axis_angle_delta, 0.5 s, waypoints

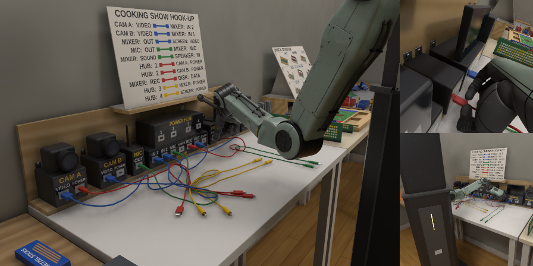R 107 -664 42, 17 -31 -93, -80 -60 5, 3, tips 21 41 128, 24 72 131, 8 54 76, -14 52 67. Base. Camera 624 500 426, -34 -90 -27, -94 35 -1

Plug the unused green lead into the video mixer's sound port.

position: -7.4 11.1 6.6; rotation: 0.78 0.62 0.07 24.9; gripper: 0.9; thumb: 0.1 -0.5 0.0; index: -0.1 0.4 0.0; middle: 0.0 -0.1 1.4; ring: 0.0 -0.4 1.2
base: 0.0 0.0 0.0
